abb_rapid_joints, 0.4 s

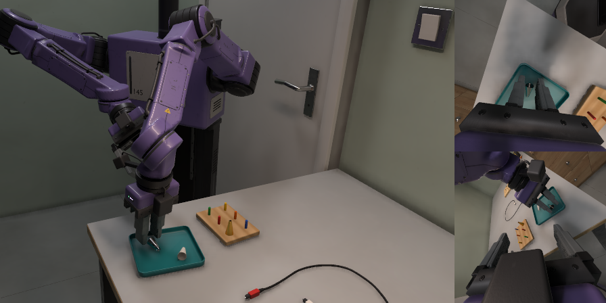R joints 112 16 66 115 14 36 -53, 459 168 133, 49 76 -43, 48 -64 -60, 94. L joints 127 -11 -15 76 50 -71 66, 583 235 28, -7 -13 -99, -90 43 1, 24. Torso joints 641. Camera 1211 600 527, -87 -29 -39, -34 94 7
T_ROB_R: MoveAbsJ [112.2,15.9,66.2,115.1,14.1,36.2,-53.3], vmax, fine, tool0;
T_ROB_R: g_MoveTo 94.0;
T_ROB_L: MoveAbsJ [127.1,-11.0,-15.5,76.4,50.2,-71.1,65.6], vmax, fine, tool0;
T_ROB_L: g_MoveTo 24.4;
Set_torso [641.1];

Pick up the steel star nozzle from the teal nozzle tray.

T_ROB_R: MoveAbsJ [112.2,15.9,66.2,115.1,14.2,36.1,-53.3], vmax, fine, tool0;
T_ROB_L: MoveAbsJ [126.3,-11.2,-15.3,76.7,50.1,-69.8,64.9], vmax, fine, tool0;
